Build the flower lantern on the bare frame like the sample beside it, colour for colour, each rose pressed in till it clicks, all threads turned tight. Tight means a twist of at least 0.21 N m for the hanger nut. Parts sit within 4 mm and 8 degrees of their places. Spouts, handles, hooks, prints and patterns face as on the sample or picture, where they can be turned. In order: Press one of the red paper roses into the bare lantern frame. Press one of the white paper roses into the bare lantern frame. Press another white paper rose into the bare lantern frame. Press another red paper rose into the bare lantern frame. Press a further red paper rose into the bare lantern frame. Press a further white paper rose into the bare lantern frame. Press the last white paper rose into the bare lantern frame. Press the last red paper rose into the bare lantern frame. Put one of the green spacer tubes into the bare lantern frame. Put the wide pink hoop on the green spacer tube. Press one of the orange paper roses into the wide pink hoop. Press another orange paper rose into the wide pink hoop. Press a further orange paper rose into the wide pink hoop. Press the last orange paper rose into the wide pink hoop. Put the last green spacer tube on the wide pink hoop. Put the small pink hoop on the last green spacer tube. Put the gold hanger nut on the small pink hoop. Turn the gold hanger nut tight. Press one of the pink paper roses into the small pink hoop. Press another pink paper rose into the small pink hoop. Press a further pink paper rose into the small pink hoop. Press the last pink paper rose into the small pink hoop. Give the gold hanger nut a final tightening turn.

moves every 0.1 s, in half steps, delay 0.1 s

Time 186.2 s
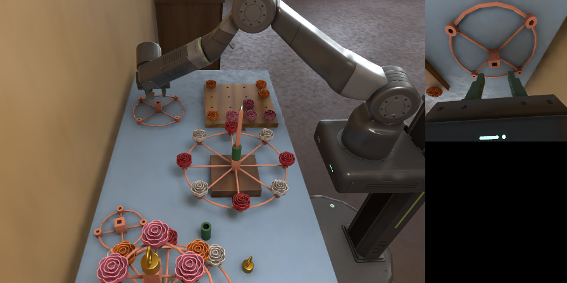C543 R450668492495589545401500488046e526566439

R502544500
R502538500
R502528500
R502512500500498502500
hold
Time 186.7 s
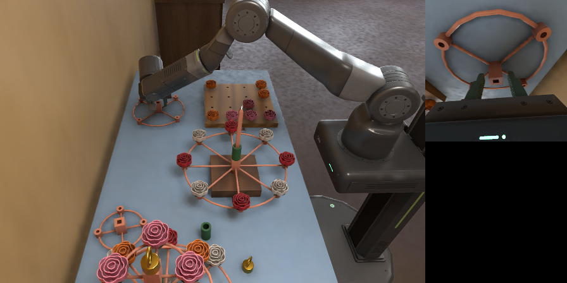C543 R450679493495589545401500488046e523572440

hold
R501498498500500500476
hold
hold
hold
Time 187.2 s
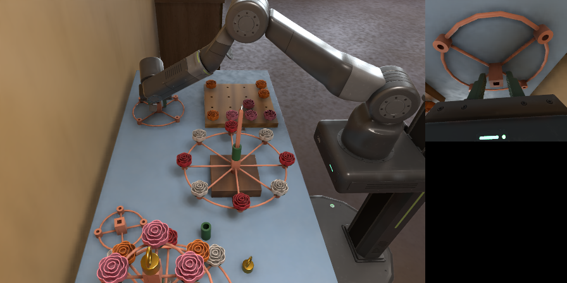C543 R451679493494589545401500487029e523572440

hold
hold
R502498500500500500496
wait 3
R502472500
R505446495500504500500
R518424479500516500500
R534418461502528500500
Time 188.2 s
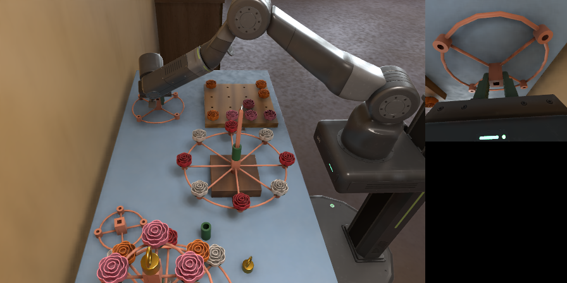C543 R451674493494589545401500488025e525569440

R547416446502536500500
R553422438500538500500
R557428435500538498500
R558432433500538498500
R560432430500538500500
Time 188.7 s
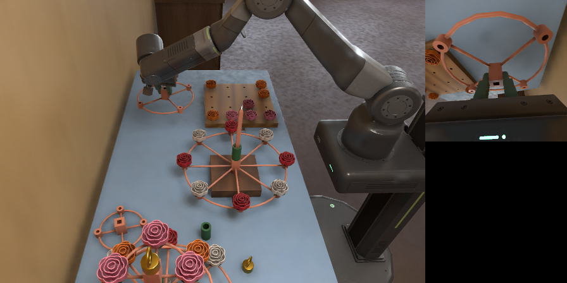C543 R462654479508589545402500519025e533553431

R559432428500536500500
R559434428500536498500
R559434428500538498500
R557434429500538500500
R559434428500538500500
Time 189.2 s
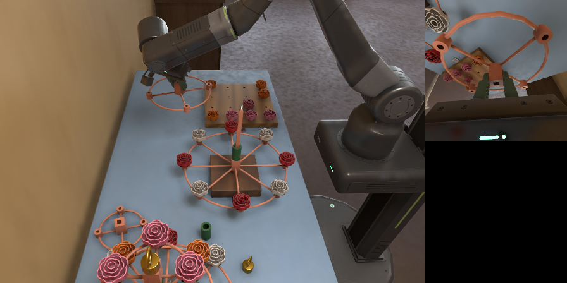C543 R478636461523589540414500550025e544539422

R559434428500538498500
R559434428498538499500
R557434429498538500500
R557434429500536500500
R557434429500536498500
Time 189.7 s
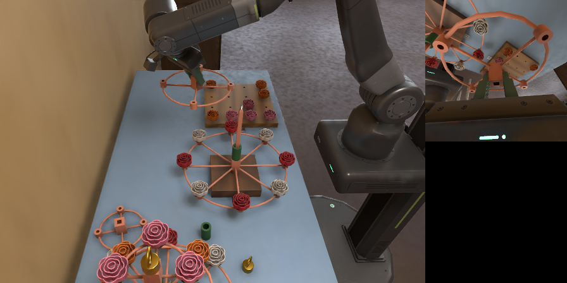C543 R493619442534589529436500576025e557528417

R559434428500538498500
R559434427500538498500
R559438427500538500500
R560446422500538500500
R562460422498538499500
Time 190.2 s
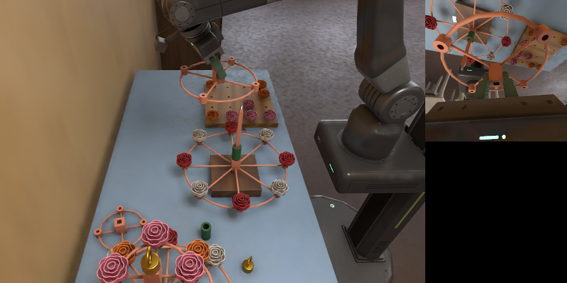C543 R508602423542589517465499594025e571520413

R555496427498536499500
R545532440500534500500
R528548463500526500500
R511546485498516500500
R501528498
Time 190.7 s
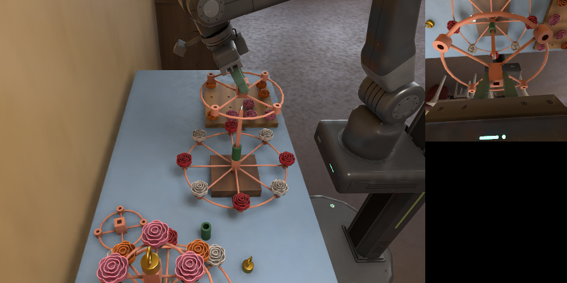C543 R521603406545589503494499600025e580516411

hold
R502498501
hold
hold
hold
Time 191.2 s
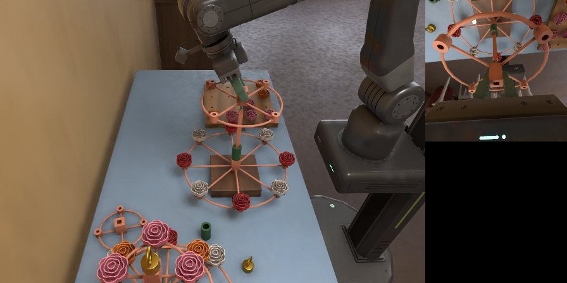C543 R520607406545589501497500600025e578516411

R502498501
R503498503
hold
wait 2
R504508499
R504518499
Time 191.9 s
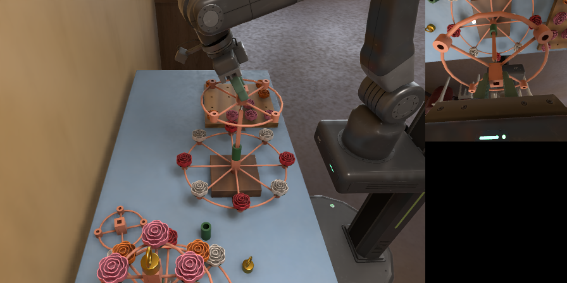C543 R521607406545589501497500600025e578516411

R504522499
R502520501
R502518501
R502516501
R502510500
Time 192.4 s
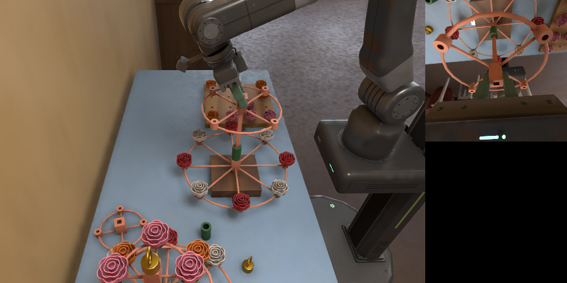C543 R521613406545589501497500600025e577517411

hold
hold
R502498501
R502502501
R502524501
R502550501
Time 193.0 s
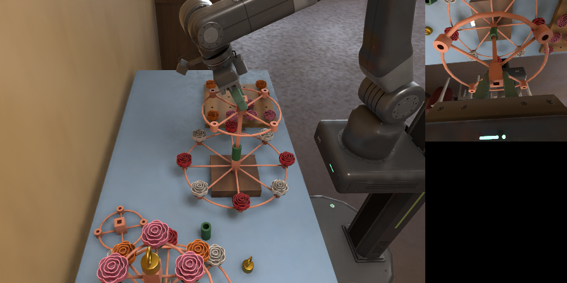C543 R521615406545589501497500600025e576518411

R500570500
R502582500
R502586500
R502582501
R502564501
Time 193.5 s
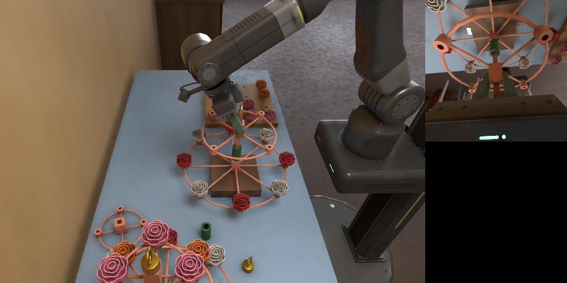C543 R521635406546589501497500600025e567523408

R502544501
R502524501
R502512500500498500521
hold
R500502500
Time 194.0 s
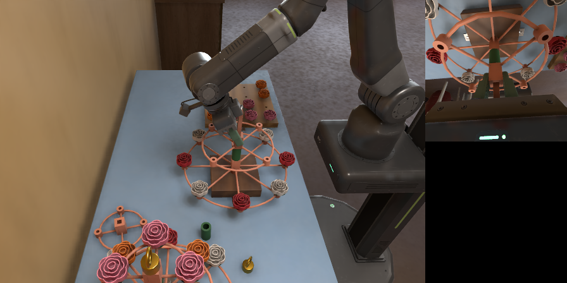C543 R521644406545589502496500600028e561527406

R502502501
hold
R502498501
hold
hold
hold
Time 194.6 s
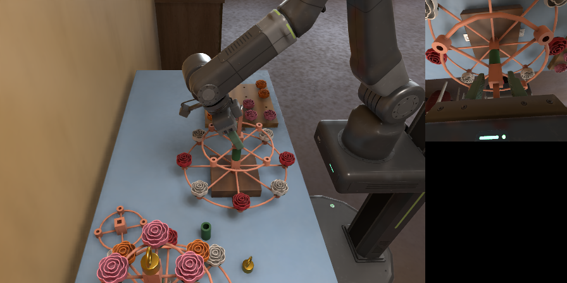C543 R521645406546589502496500600046e560527406

R490472500500500500506
R476446502500500502500
R468434514501500504500
R468442530501498506500
R473480562500494510500
R482520589499492515500
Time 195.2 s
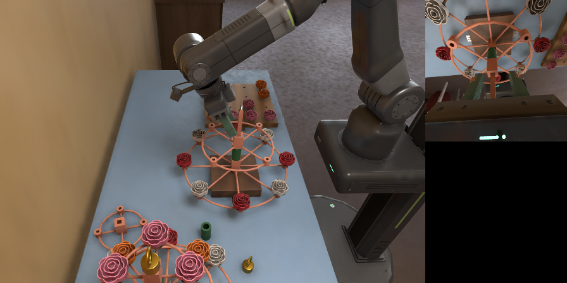C543 R514633409543590502496499600052e564524409

R487544602498492517500
R489548601498492519500
R489550601499490521500
R489550599499490521500
R487550600498490519500
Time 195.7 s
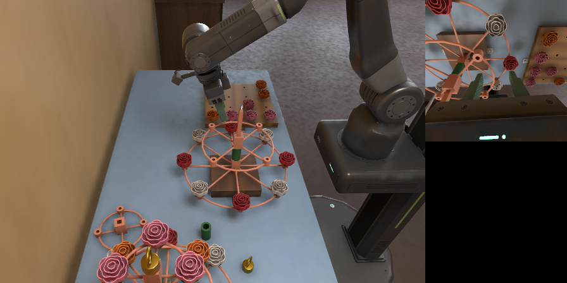C543 R510643435529596503488500599052e561525420

R486552598498492519500
R488552597498492519500
R490554595496490519500
R488558589496490519500
R488558581498492519500
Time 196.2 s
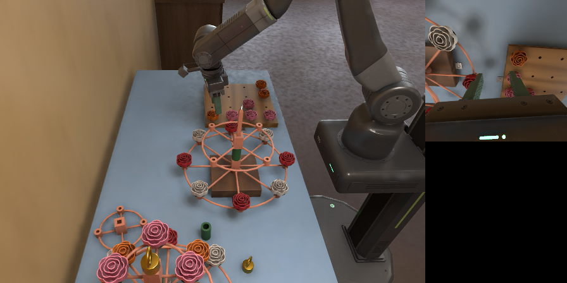C543 R506657461512599502480501598052e555530434

R491552558499494515500
R496542534498496511500
R499524515499498506500
hold
hold
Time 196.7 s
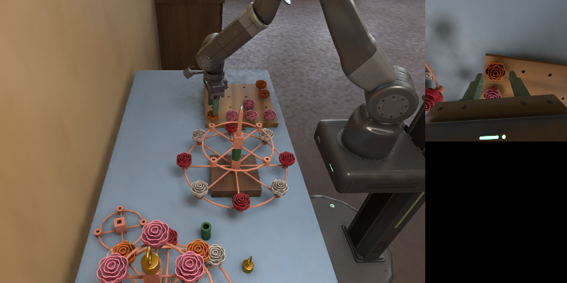C543 R503669475500600500475500597052e550536444

hold
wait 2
R501498498
R501498496
hold
hold
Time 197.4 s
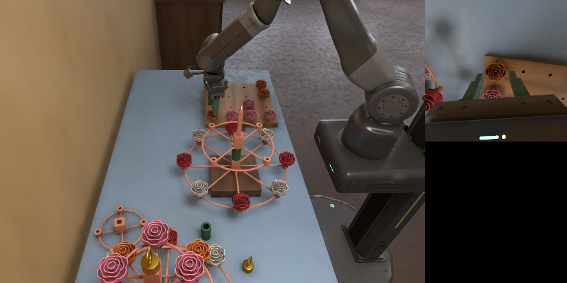C543 R503669474500600500475500597052e550536443

hold
R502516500500498500497
R502532500
R502534500
R502526500500500502497
R502516500
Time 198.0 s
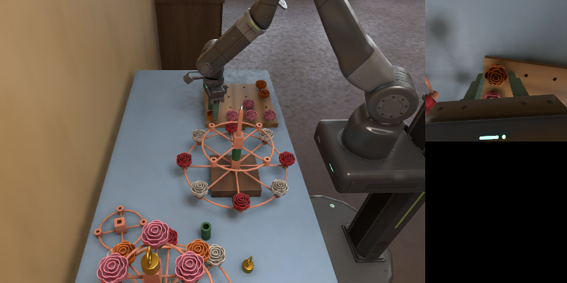C543 R503675474500600500474500597049e547540444

R501510498500500500497
hold
R501502498500500500497
hold
hold
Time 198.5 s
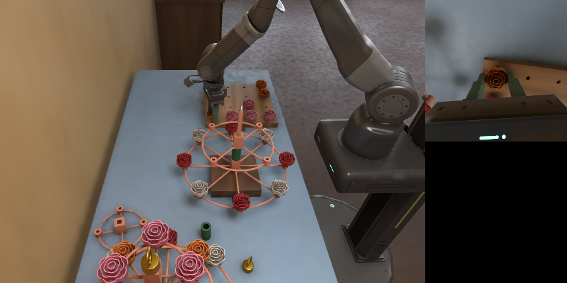C543 R503677474500600500474500597042e545541445

R502500500500500500497
hold
hold
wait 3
R502494500
R502474500
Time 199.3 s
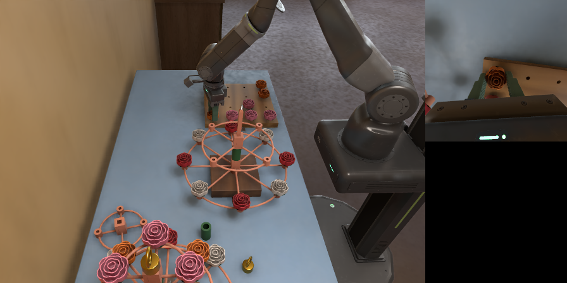C543 R503677474500600500474500597038e545541445

R501448496
R495426481
R488418460
R483426436
R479438421
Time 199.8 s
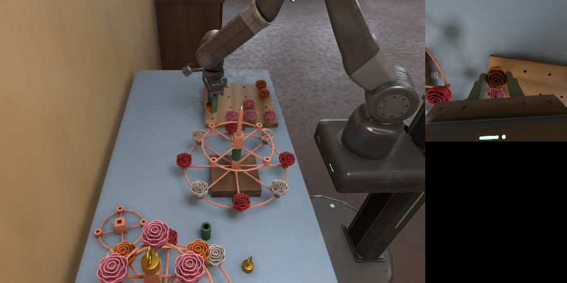C543 R502663470500600500474500597038e553533440

R475446411
R472450408
R474454407
R474456407
R476454407
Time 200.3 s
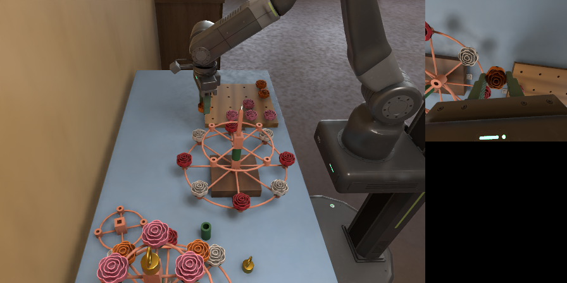C543 R495649447500600500474500597038e559526426

R478456407
R484456405
R490454404
R498454404
R506456404
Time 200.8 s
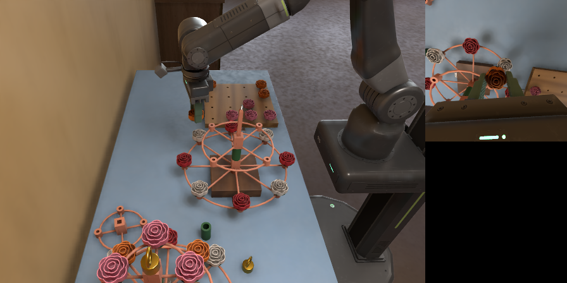C543 R490637422500600501474500597038e565523415

R521456407
R537458411
R546464417
R550474423
R540494441
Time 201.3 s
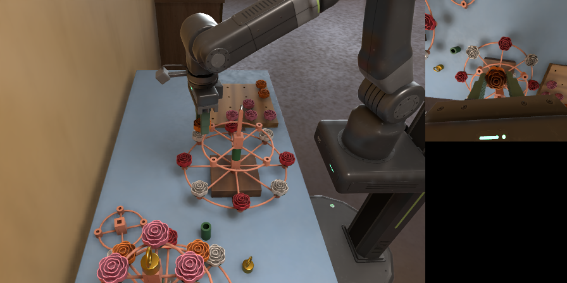C543 R497626397500600501474499597038e575519407

R526508463
R514510482
hold
R502500501
hold
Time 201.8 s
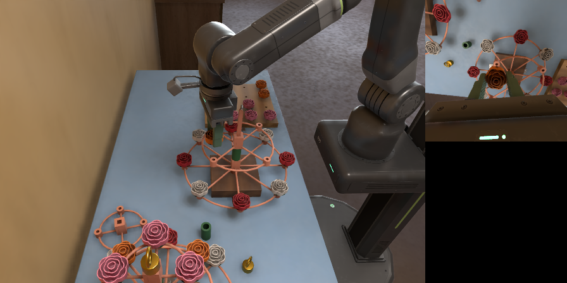C543 R503626388500600500474500597038e579517404

hold
hold
R501498504
hold
hold
hold
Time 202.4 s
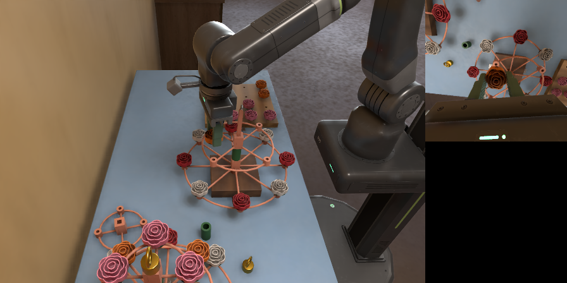C543 R503626388500600500474500597038e579517404

R504532501
R504564501
R502564501
R500542502500500502495
R502528501
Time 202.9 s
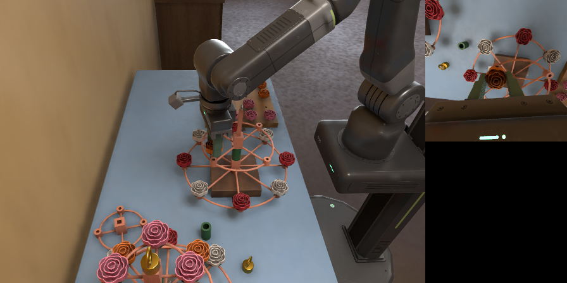C543 R503636388500600500474500597038e574520402

R504522499
R502514500
R500510502
R503514503
R502520501
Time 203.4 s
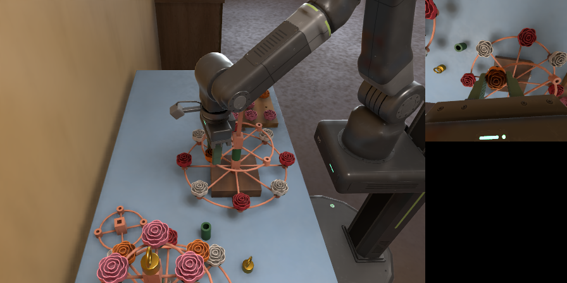C543 R503642388500600500474499597038e571522400

R502526501
R502534501
R502532501
hold
hold
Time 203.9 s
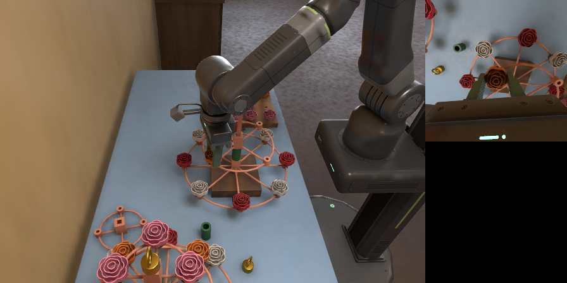C543 R503643388499600501474499597042e570522400

R502512501
R502496501498500499510
R502492501
hold
hold
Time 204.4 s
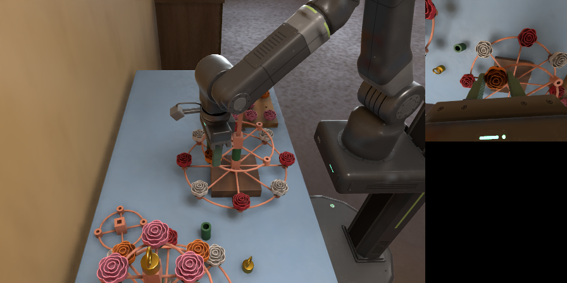C543 R503643388499600500474500597048e571522400

R502492501
R502472501
R502450508
R503450540500496500500
R504468579500494500500
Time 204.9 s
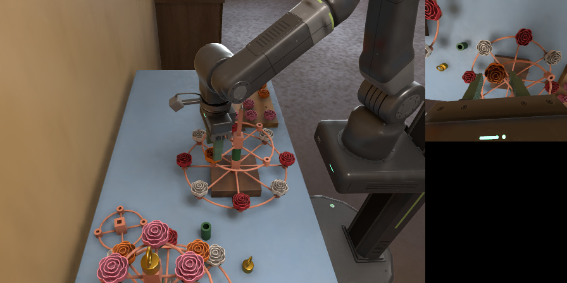C543 R503636390500600500474500597052e574520402

R504492602500492500500
R503510608500490500500
R503520610500490500500
R505524610500490500500
R511524608500490500500
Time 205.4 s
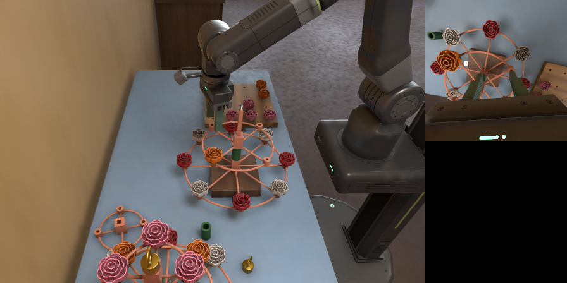C543 R503636417500600499466500594052e575518413

R516524609502490500500
R521524608502490500500
R527524605502492500500
R533524603500492502500
R537524602500490502500
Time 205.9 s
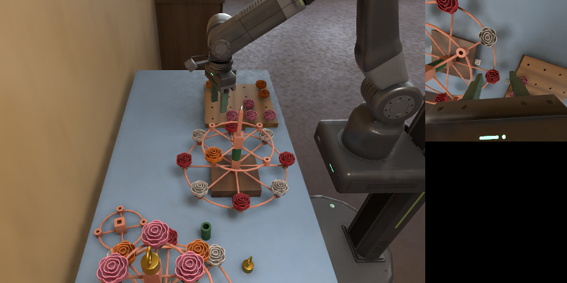C543 R508643446500600499458501591052e571519424

R542524601502490500500
R548524598502490500500
R553524594502490500500
R557524591502490500500
R562524588502490500500
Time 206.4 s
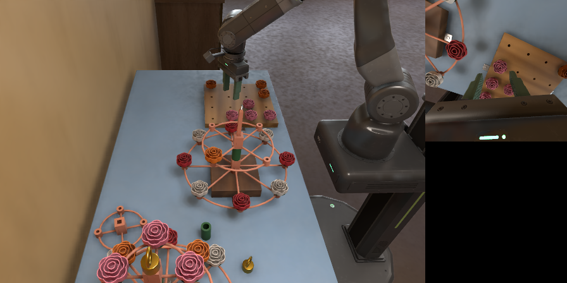C543 R520650472500600499449500586052e570521438

R565524585500492500500
R571526582500492500500
R574526579502490500500
R577526574502490500500
R579528572502490500500
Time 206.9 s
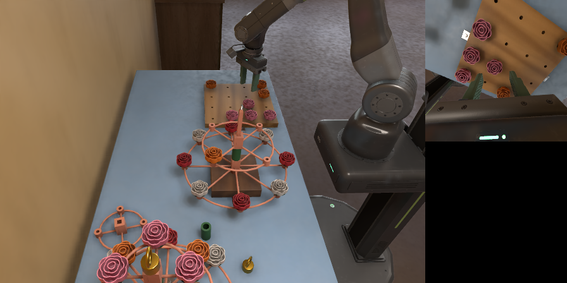C543 R538657495500600499442500581052e572523452

R578534568502490500500
R570538562500492500500
R551540543500494500500
R531536526502496500500
R514522509
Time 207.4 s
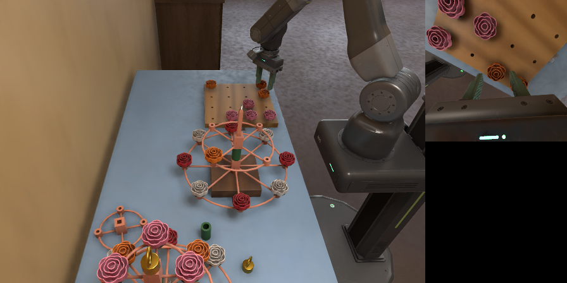C543 R555667511500600499436500577052e575528467

R504508501502498500500
hold
hold
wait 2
R499498496
hold
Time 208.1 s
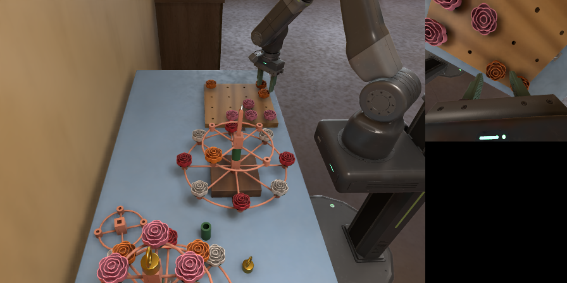C543 R556669512500600500435500576052e574530470

hold
hold
R501516498500500500497
R501532496
R500534498
R500526498500500500497
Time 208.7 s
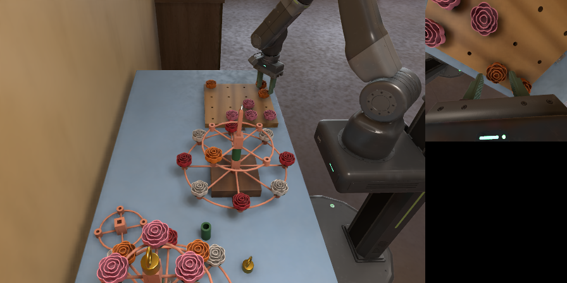C543 R555673511500600500435500576049e572532471

R500516498
R501510498500500500497
hold
R502502500500500500497
hold
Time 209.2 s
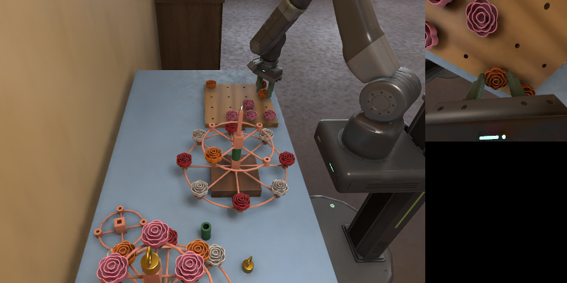C543 R555677511500600500435500576043e570535474

hold
R501500498500500500497
hold
hold
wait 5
R501472498
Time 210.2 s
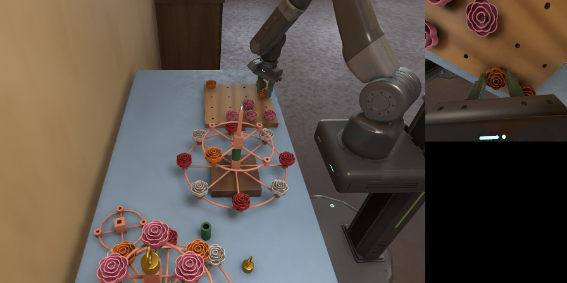C543 R555677511500600500435500576039e570535474

R501444494
R498424476
R492422450
R488432425
R488446406
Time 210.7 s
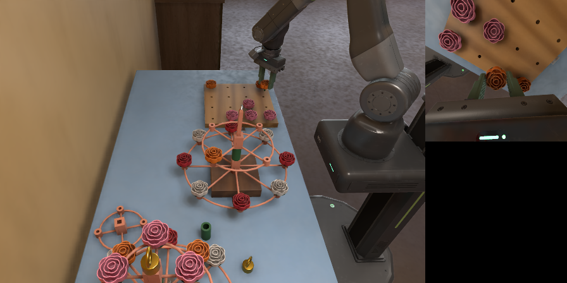C543 R554661504500600500435500576039e577525463

R486456398
R486460396
R486464396
R485466395
R483466395
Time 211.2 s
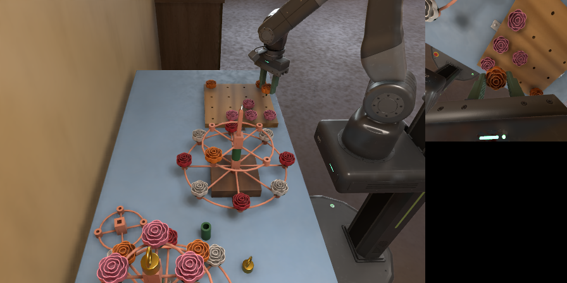C543 R550650477500600500435500576039e585515442

R483464395
R485466395
R485466393
R485466393
R483464395
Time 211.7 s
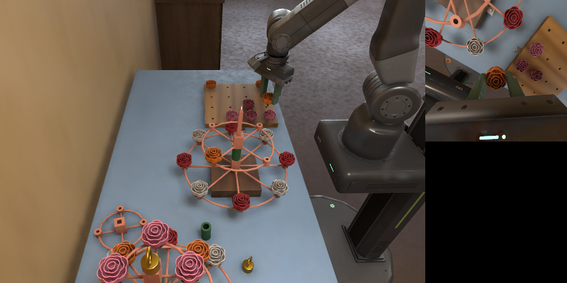C543 R546641449500600500435500576039e597510426

R483466395
R483466395
R481466395
R481466395
R483468393
